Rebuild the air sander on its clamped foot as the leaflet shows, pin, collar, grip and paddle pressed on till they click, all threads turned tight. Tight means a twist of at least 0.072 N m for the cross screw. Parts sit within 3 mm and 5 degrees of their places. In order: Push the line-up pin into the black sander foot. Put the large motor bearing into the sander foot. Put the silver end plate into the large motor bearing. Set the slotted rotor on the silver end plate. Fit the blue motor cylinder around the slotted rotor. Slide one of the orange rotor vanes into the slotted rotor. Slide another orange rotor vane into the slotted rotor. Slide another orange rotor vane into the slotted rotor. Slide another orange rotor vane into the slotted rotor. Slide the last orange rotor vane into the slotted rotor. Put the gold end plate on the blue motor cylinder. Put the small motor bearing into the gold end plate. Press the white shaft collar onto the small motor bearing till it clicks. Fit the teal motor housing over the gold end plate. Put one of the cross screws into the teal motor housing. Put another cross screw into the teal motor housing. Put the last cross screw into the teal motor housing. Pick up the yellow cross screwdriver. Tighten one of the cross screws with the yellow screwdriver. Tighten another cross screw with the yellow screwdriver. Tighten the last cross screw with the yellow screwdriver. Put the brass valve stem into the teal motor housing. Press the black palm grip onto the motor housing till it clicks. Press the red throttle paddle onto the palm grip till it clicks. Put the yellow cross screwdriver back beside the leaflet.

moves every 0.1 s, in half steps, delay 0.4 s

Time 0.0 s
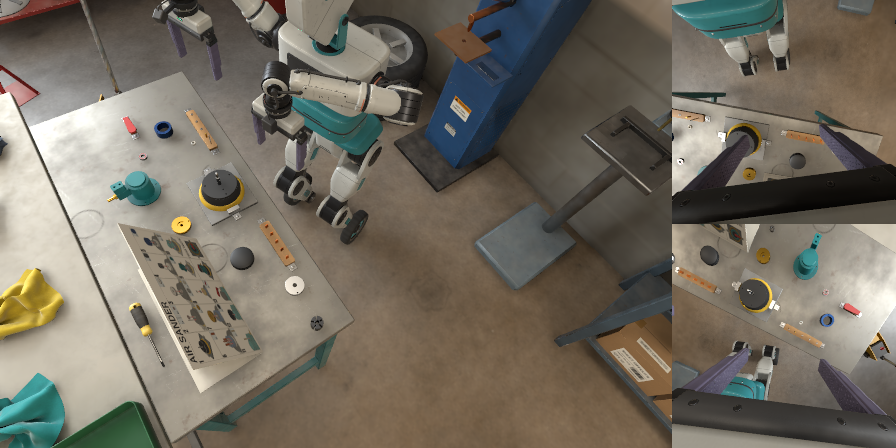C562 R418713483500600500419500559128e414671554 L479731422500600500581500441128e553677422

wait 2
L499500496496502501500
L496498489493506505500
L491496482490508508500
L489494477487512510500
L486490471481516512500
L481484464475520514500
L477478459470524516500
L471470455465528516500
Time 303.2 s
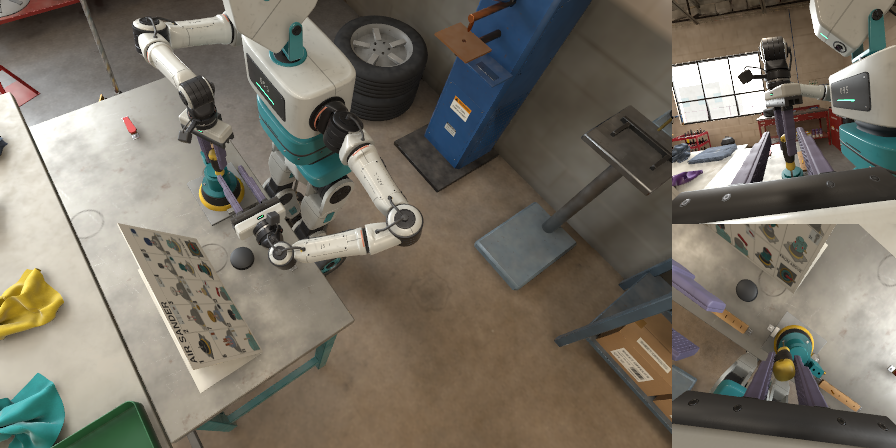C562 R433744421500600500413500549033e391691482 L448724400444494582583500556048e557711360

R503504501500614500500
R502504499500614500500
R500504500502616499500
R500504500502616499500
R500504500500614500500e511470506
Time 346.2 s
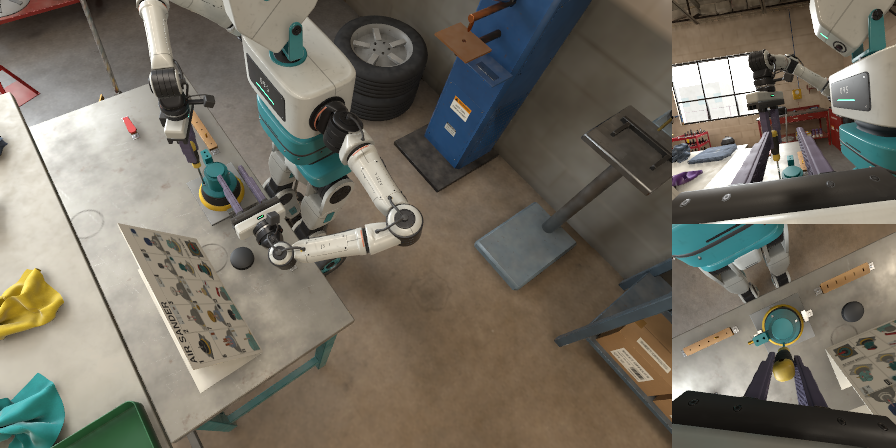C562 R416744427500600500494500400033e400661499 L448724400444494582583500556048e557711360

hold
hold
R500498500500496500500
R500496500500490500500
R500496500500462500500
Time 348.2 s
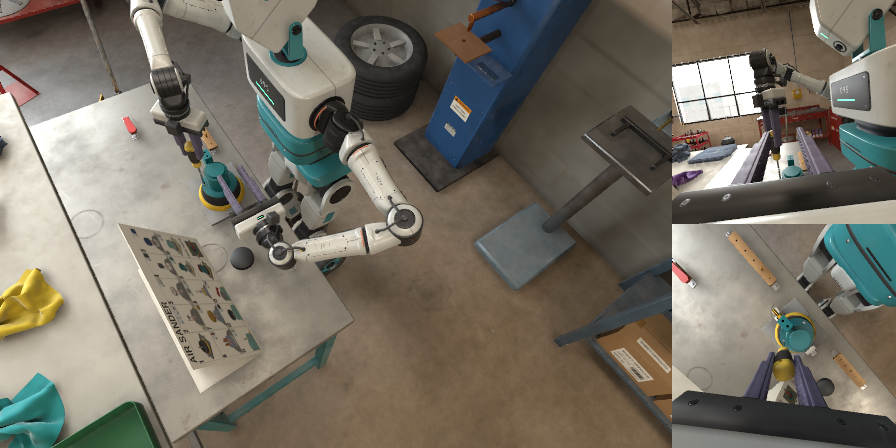C562 R416744427500600500598500483033e391672498 L448724400444494582583500556048e557711360

R501500502500386500500e492520497
R501500502500386500500
R500500500500386500500
R498500501502388499500
R498500501500388500500
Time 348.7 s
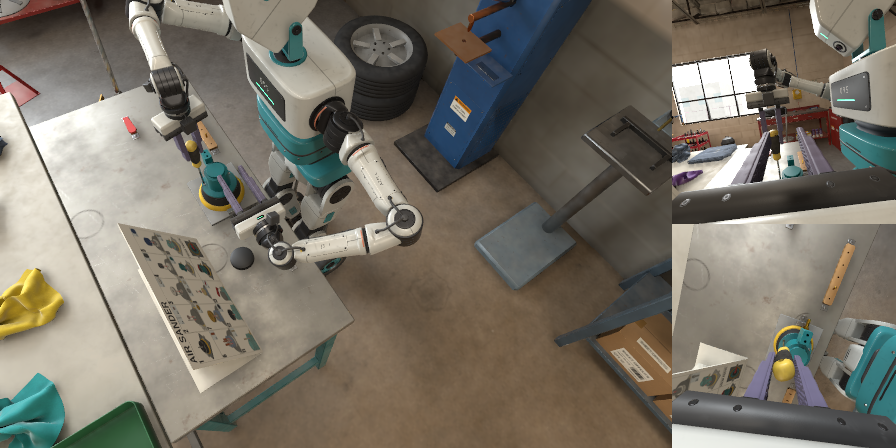C562 R416744427500600500561500579033e387680497 L448724400444494582583500556048e557711360

R500500500500388500500e498514494
R500500500501400502500
R500498500501420502500
R500500500500454500500
R500500500500484500500
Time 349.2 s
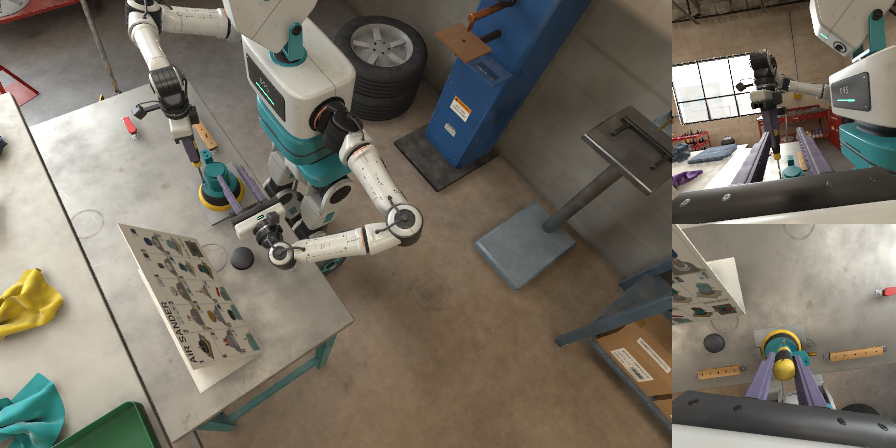C562 R416744428500600500459500591033e385687496 L448724400444494582583500556048e557711360

hold
hold
R500504500
R500506500500506500500
R500504500500534500500
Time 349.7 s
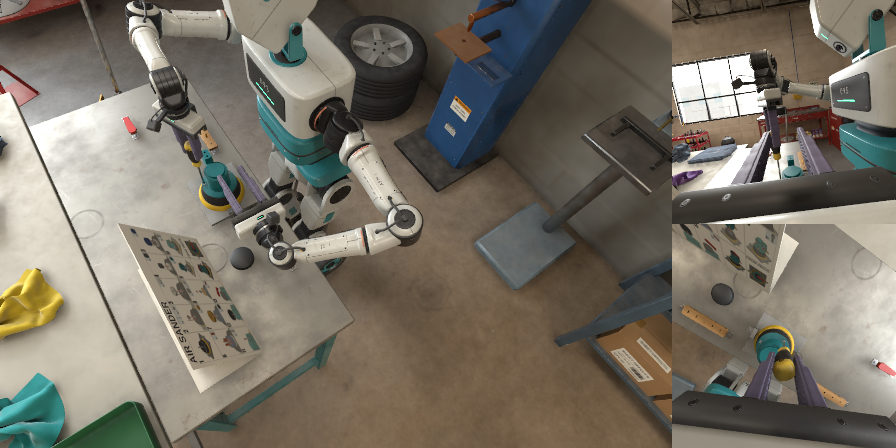C562 R416744428500600500415500552033e384689495 L448724400444494582583500556048e557712360

R500504500500566500500
R500504500500592500500
R500502500500604500500
R500502500500582500500e504480505
R500502500500552500500
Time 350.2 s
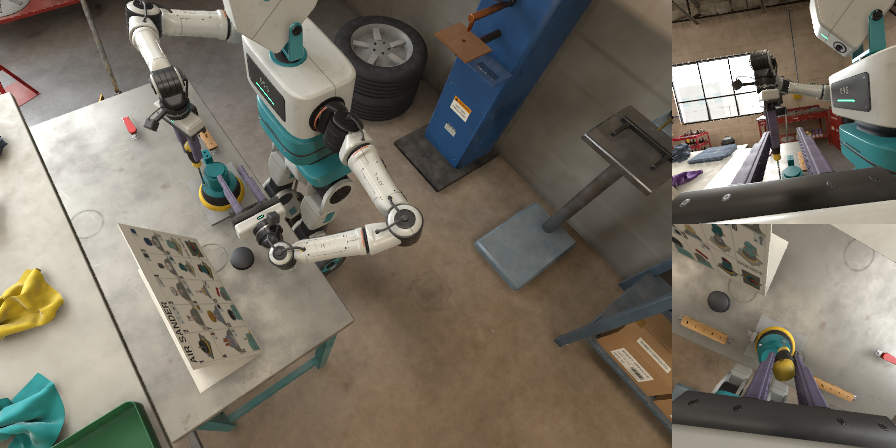C562 R416744428500600500425500566033e384689495 L448724400444494582583500556048e557711360

R500502500500540500500
R500502500500538500500
R500502500500538500500
R500502500500542500500
R500502500500568500500
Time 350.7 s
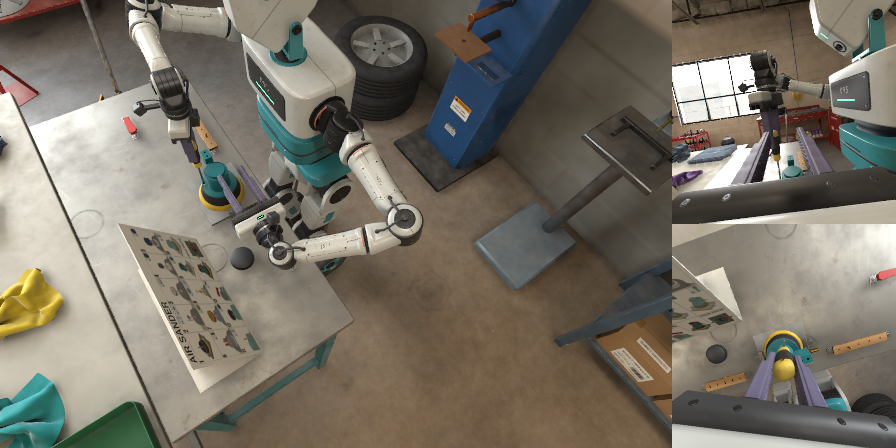C562 R416744428500600500488500599033e385685496 L448724400444494582583500556048e557711360

R500502500500592500500
R502502499500580500500e508480503
R502502499500554500500
R500502500500540500500
R500502500499536498500
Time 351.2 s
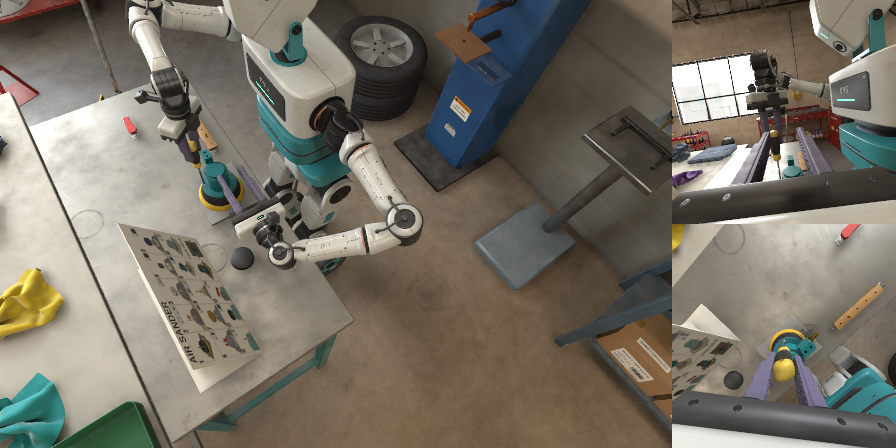C562 R416744428500600500539500592033e386683496 L448724400444494582583500556048e557711360

R500502500499536498500
R502502499500542500500
R502502499500570500500
R502502499500594500500e512476504
R500502500500578500500
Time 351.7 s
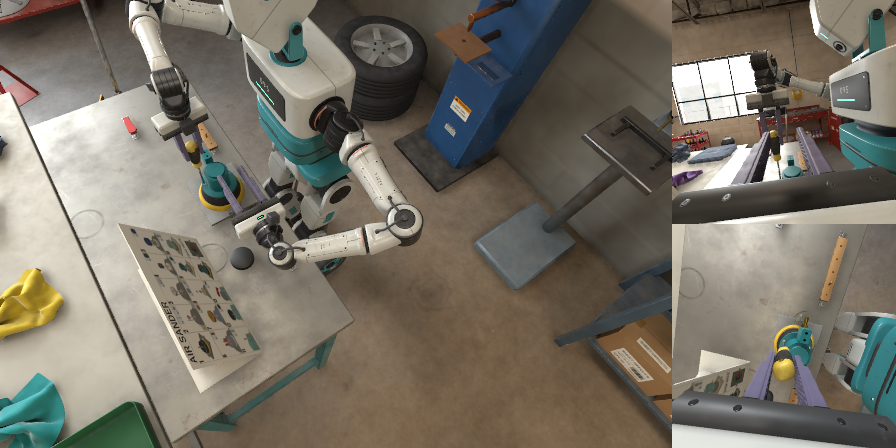C562 R416744428500600500578500562033e387679497 L448724400444494582583500556048e557711360

R500502500500552500500
R499502498500540500500
R499502498500538500500
R500502500500538500500
R500502500500536500500
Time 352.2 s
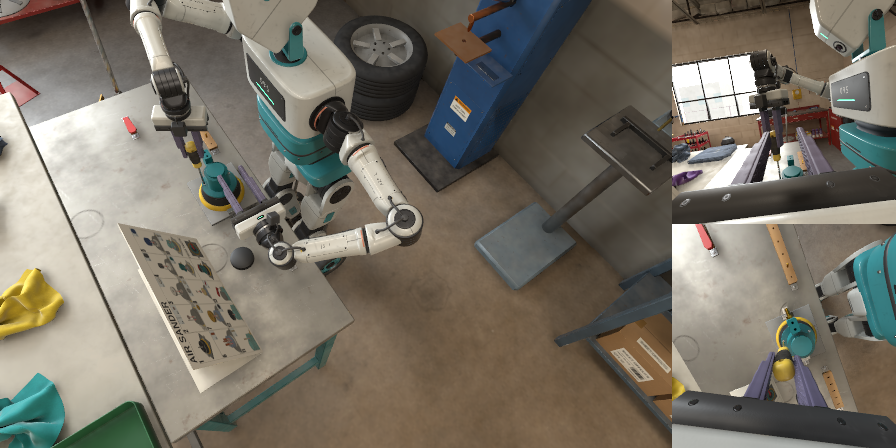C562 R416744427500600500600500502033e389674498 L448724400444494582583500556048e557711360

R500502500500536500500
R500502500500538500500
R500502500500538500500e508486503
R500502500500536500500
R500502500500536500500
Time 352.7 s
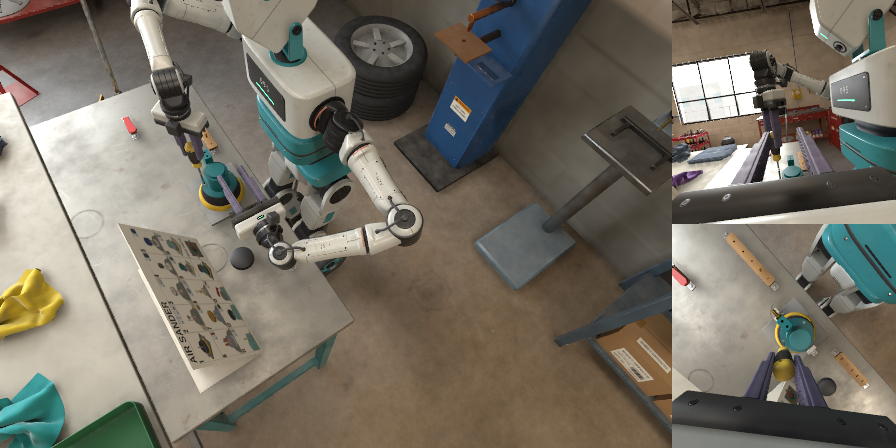C562 R416744427500600500594500466033e391672498 L448724400444494582583500556048e557711360

R500502500500542500500
R500502500500570500500
R500502500500598500500
R500502500500610500500e526468500
R500504500500614500500
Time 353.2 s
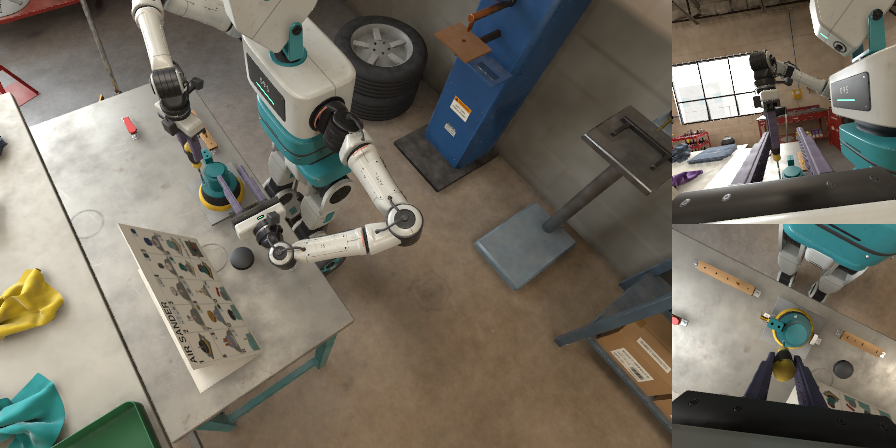C562 R416744427500600500576500435033e393669498 L448724400444494582583500556048e557711360

R500504500500614500500
R500504500500612500500
R500504500500600500500
R500502500500580500500
R500502500500546500500
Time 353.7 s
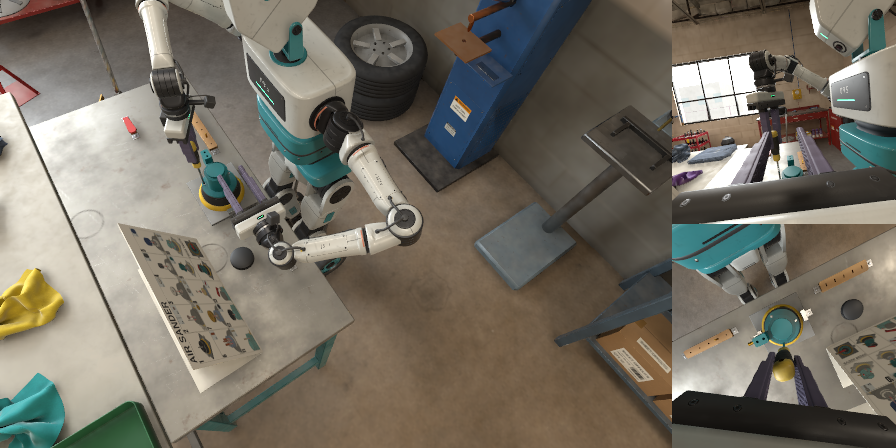C562 R416745427500600500490500401033e398662499 L448724400444494582583500556048e557711360

hold
hold
R500498500
R500494500500490500500
R499494498500462500500e496504500
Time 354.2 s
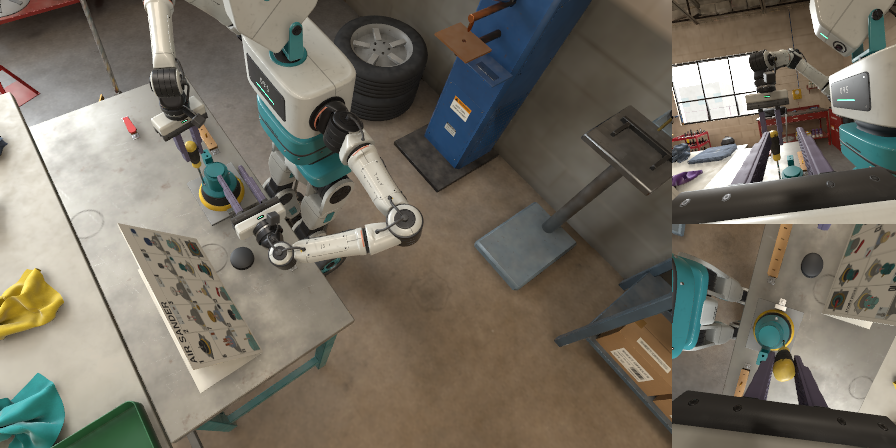C562 R416745427500600500427500431033e405656499 L448724400444494582583500556048e557711360

R501496497500432500500
R502500499500408500500
R500500500500394500500
R500500500500388500500
R500500500500386500500
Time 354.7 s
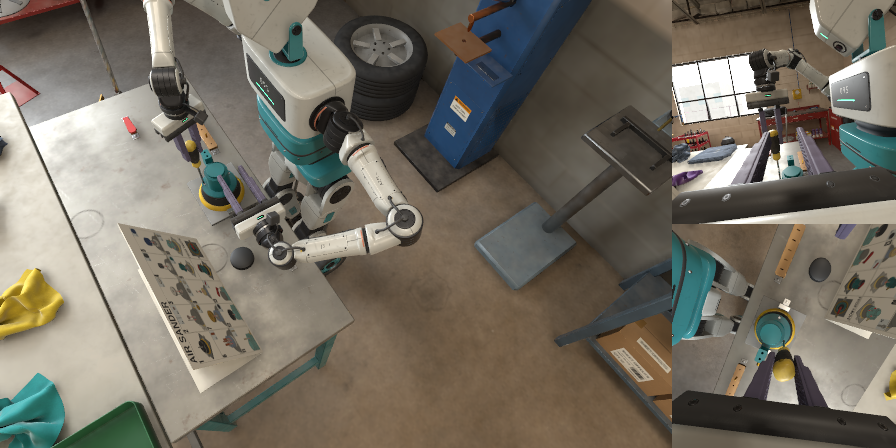C562 R416744427500600500442500418033e404656499 L448724400444494582583500556048e557711360

R500500500500386500500
R500500500500388500500
R502500499500388500500e481526497
R502500499500386500500
R501500502500386500500
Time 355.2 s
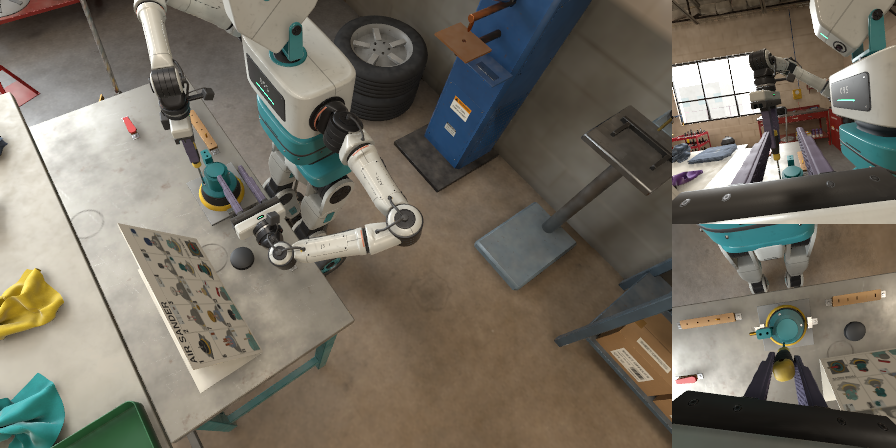C562 R416744427500600500541500409033e396665499 L448724400444494582583500556048e557711360

R501500502500386500500
R500500500500386500500
R500500500500388500500e490522496
R500500500500388500500
R500498500500386500500
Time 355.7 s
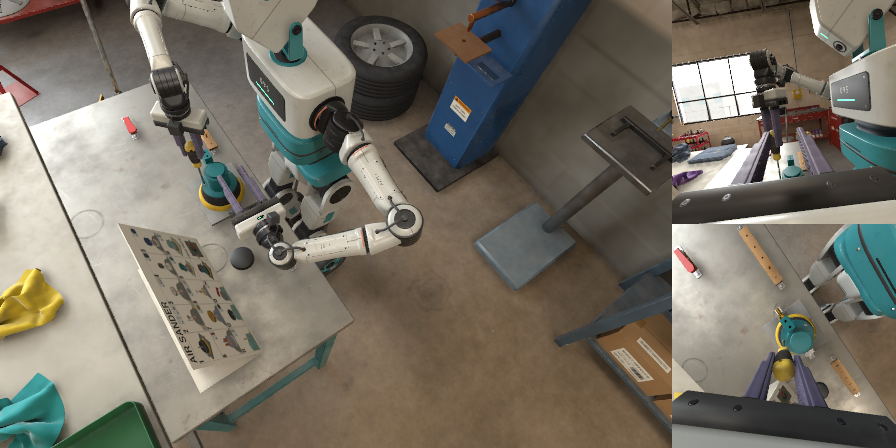C562 R416744427500600500600500493033e390673498 L448724400444494582583500556048e557711360

R501500502502386499500
R501500502502386499500
R500500500500386500500e494520496
R500500500500386500500
R498500501500388500500
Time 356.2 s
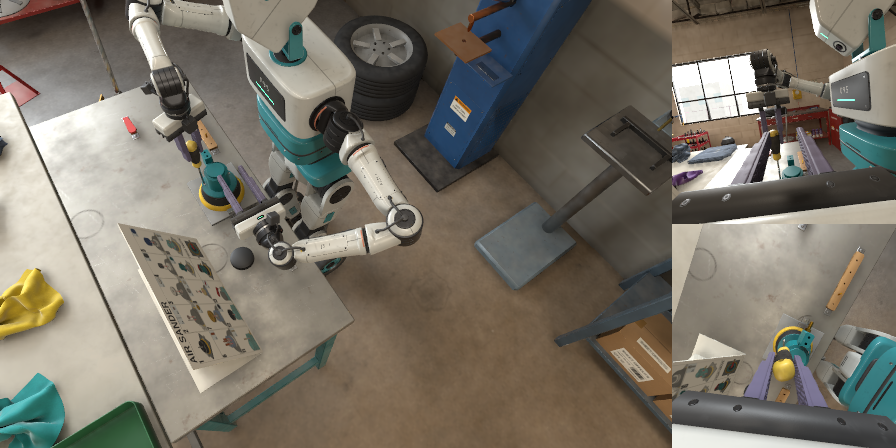C562 R416744427500600500553500585033e387680497 L448724400444494582583500556048e557711360

R500500500500390500500
R500500500500400500500
R500500500500418500500e500506496
R498500501501454502500
hold
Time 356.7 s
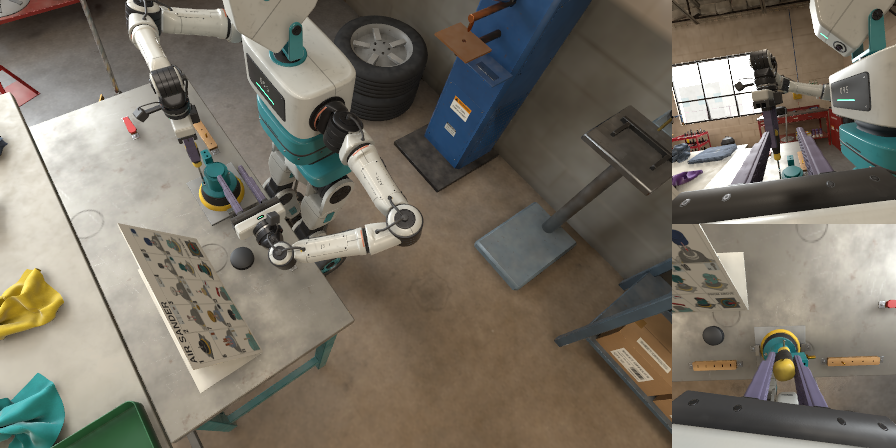C562 R416744428500600500450500586033e385687495 L448724400444494582583500556048e557711360

R500500500500498500500
hold
hold
R500502500
R500506500500506500500
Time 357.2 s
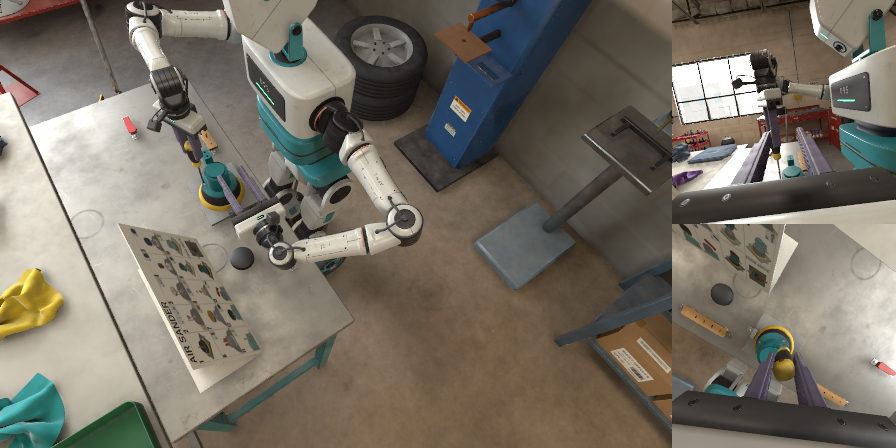C562 R416744428500600500415500552033e384689495 L448724400444494582583500556048e557711360

R500506500500534500500
R500504500500566500500
R500504500500592500500
R502502499500608500500
R502502499500614500500
R502502499500614500500e507476506
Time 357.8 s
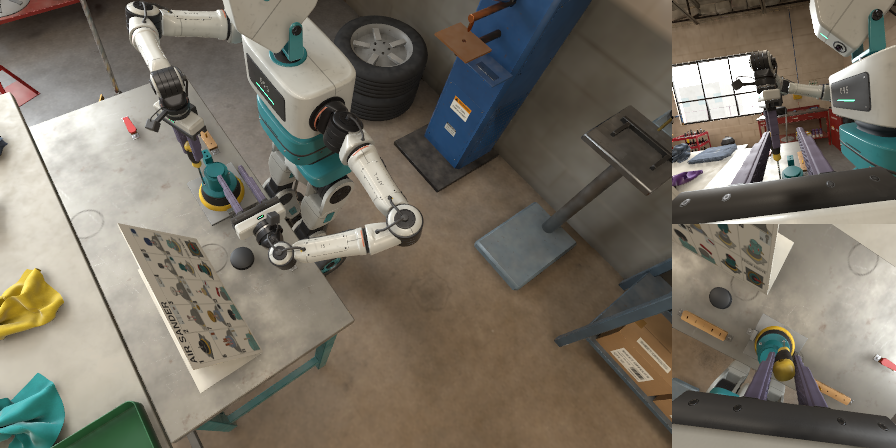C562 R416744428500600500421500561033e384689495 L448724400444494582583500556048e557711360

R500502500499614498500
R500502500499614498500
R502502499500614500500
R502502499500614500500e510472504
R502502499500614500500
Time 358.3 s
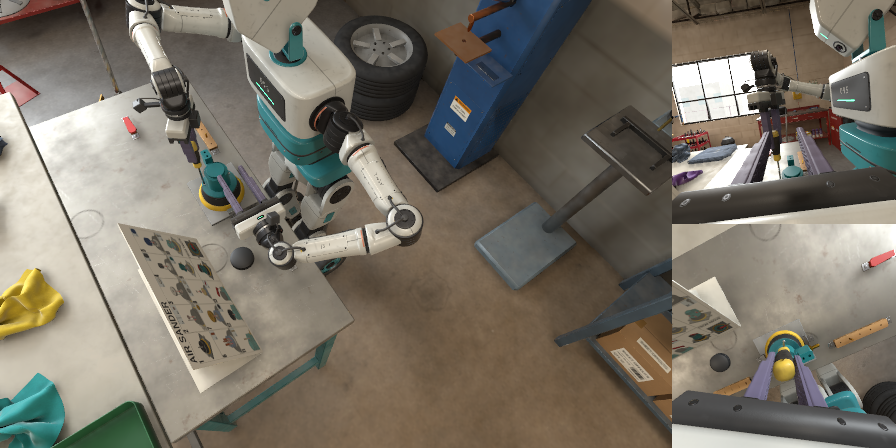C562 R416745427499600500508500600033e386684496 L448724400444494582583500556048e557711360

R502502499499614498500
R500502500499614498500
R502502499500612500500e517470504
R502502499500612500500
R501502497500614500500
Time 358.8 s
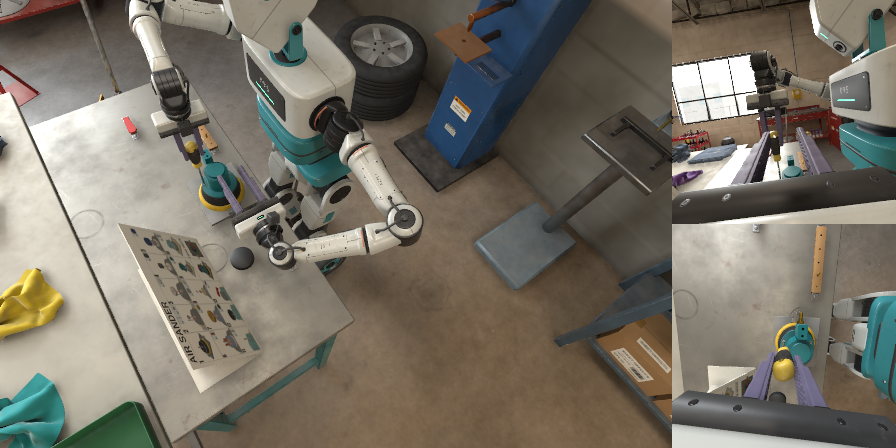C562 R416745427499600500592500538033e388678497 L448724400444494582583500556048e557711360

R499502498499614498500
R500502500499614498500e521468504
R500502500500614500500
R502502499500614500500
R500502500500614500500
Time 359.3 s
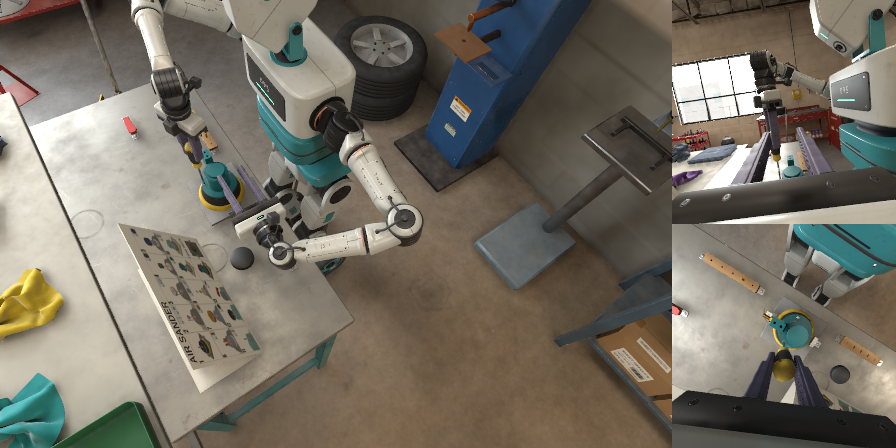C562 R416745427499600500577501436033e392670498 L448724400444494582583500556048e557711360

R500502500500612500500
R500502500500600500500
R500502500500580500500
R500502500500546500500
hold
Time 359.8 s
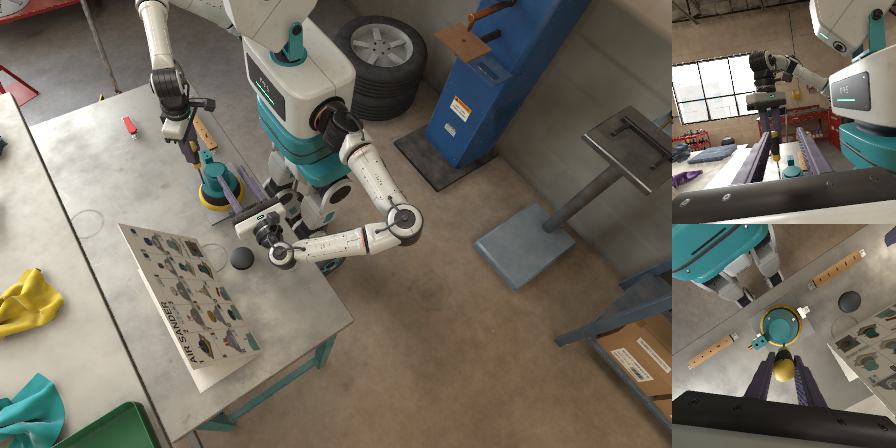C562 R416745427500600500479500402033e399661499 L448724400444494582583500556048e557711360

hold
R500498500
R500494500500490500500
R500494500500462500500
R500496500500432500500e483516500
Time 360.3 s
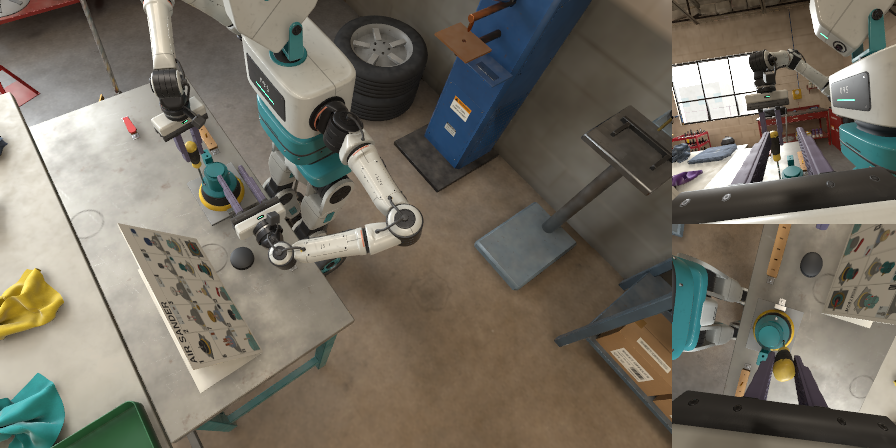C562 R416745427500600500427500431033e404657499 L448724400444494582583500556048e557711360

R499500498500408500500
R499500498500394500500
R500500500500388500500
R500500500500386500500
R500500500500386500500e478528498
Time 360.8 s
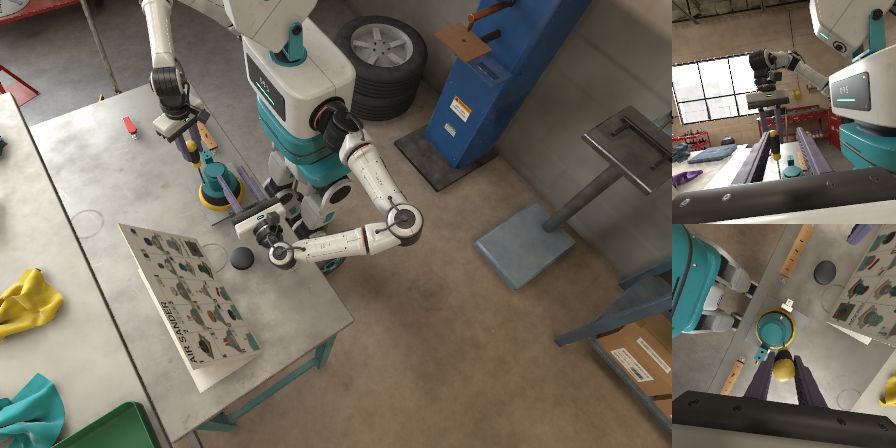C562 R416744427500600500449500414033e402659499 L448724400444494582583500556048e557711360

R500500500500386500500
R502500499500386500500
R502500499500388500500
R500500500500388500500
R501500502500386500500e486524497
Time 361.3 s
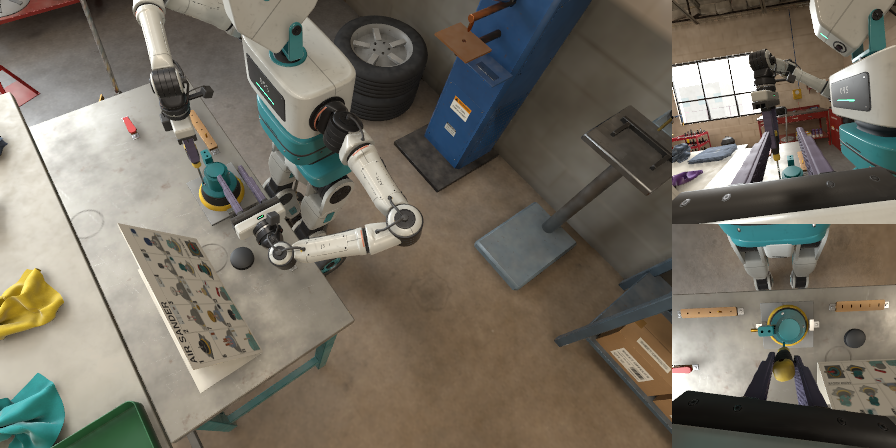C562 R416744427500600500550500413033e394667498 L448724400444494582583500556048e557711360

R501500502502386499500
R500500500502386499500
R500500500500386500500
R501500502500388500500
R501500502500388500500e494520496
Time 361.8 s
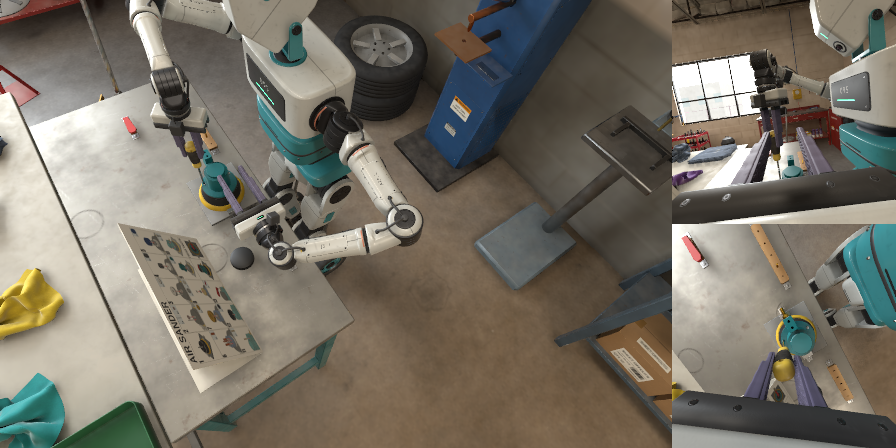C562 R416744427500600500600500504033e389675497 L448724400444494582583500556048e557711360

R500500500500386500500
R500498500502386499500
R498498501502386499500
R498500501500386500500e494518496
R500500500500390500500
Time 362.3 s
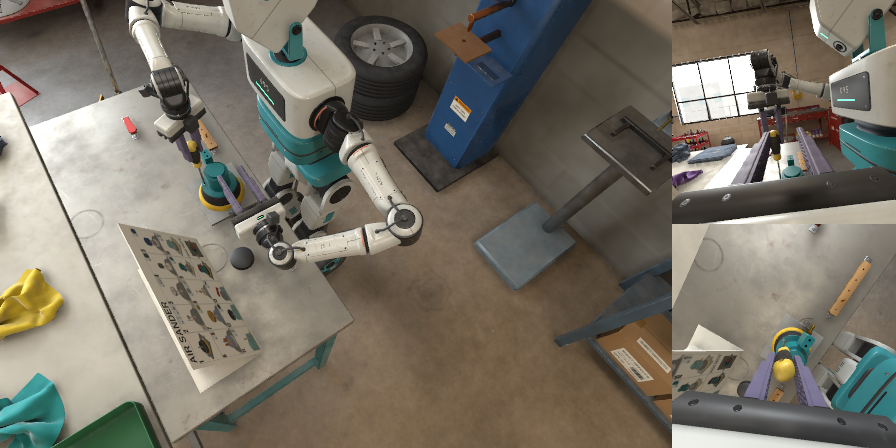C562 R416744428500600500543500590033e386683496 L448724400444494582583500556048e557711360

R500500500500402500500
R499500498500420500500
R500500500500452500500
hold
hold
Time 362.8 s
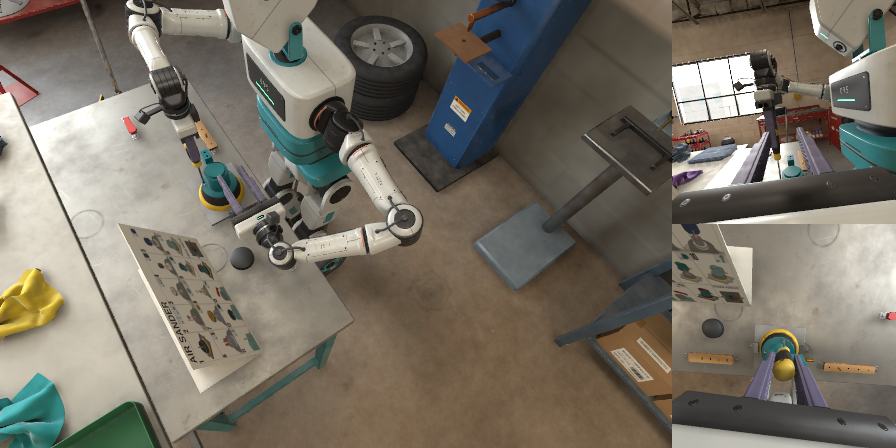C562 R416744428500600500441500581033e384689495 L448724400444494582583500556048e557711360

hold
R500504500
R500508500500506500500
R500508500500534500500
R500506500500566500500
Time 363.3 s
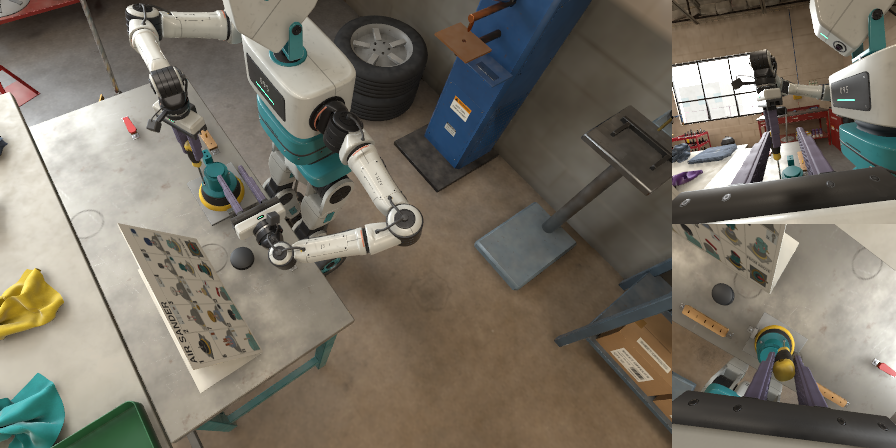C562 R416744428500600500415500552033e384691494 L448724400444494582583500556048e557711360

R500506500500592500500e504482505
R500504500500608500500
R500504500500614500500
R500504500500614500500
R500504500499616498500e507476506
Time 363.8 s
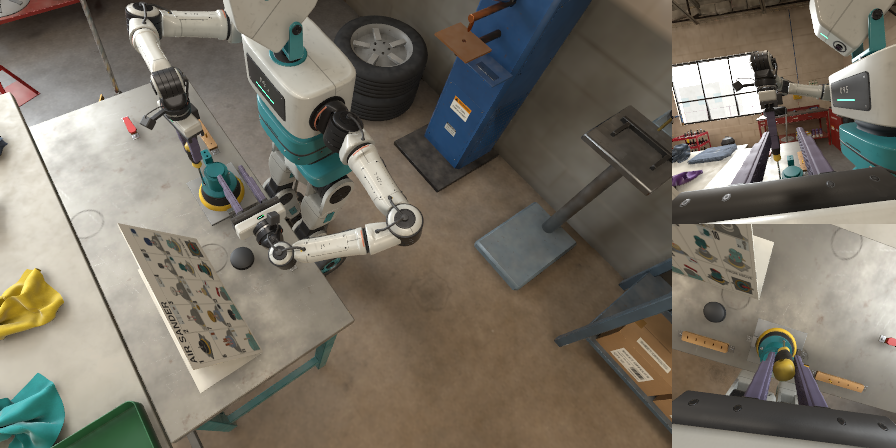C562 R416745427500600500438500578033e384690494 L448724400444494582583500556048e557711360

R500504500499616498500
R502504499500616500500
R502504499500614500500
R502504499500614500500
R500504500499616498500e511472506
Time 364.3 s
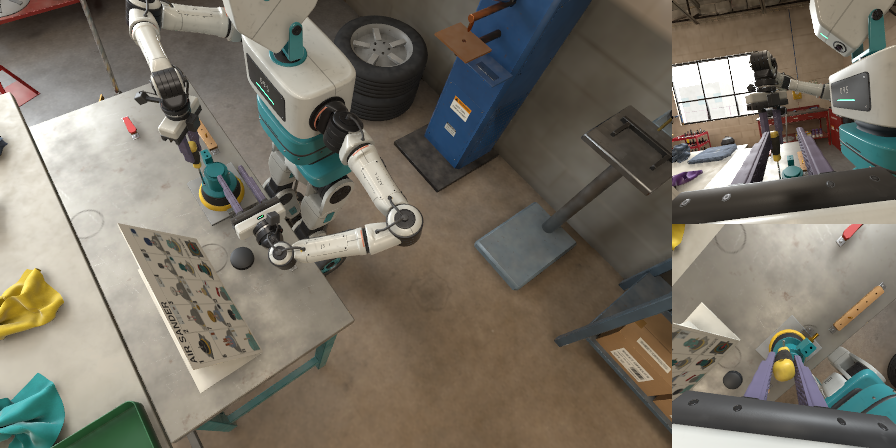C562 R416745427500600500540500592033e386684496 L448724400444494582583500556048e557711360

R500504500499616498500
R502504499500616500500
R501504497500614500500
R499504498500614500500
R500504500500616500500e519468505
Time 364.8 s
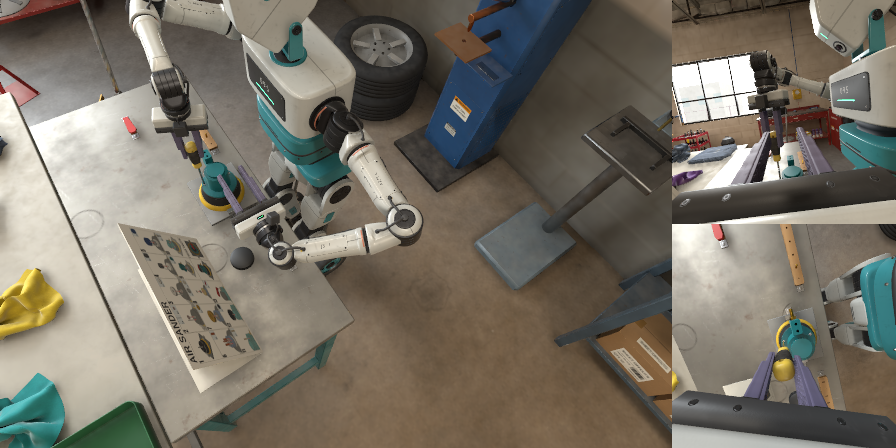C562 R416745427500600500600500507033e388677497 L448724400444494582583500556048e557711360

R500504500500616500500
R500504500500614500500
R500504500500614500500
R500504500500614500500e529464502
R500504500500612500500
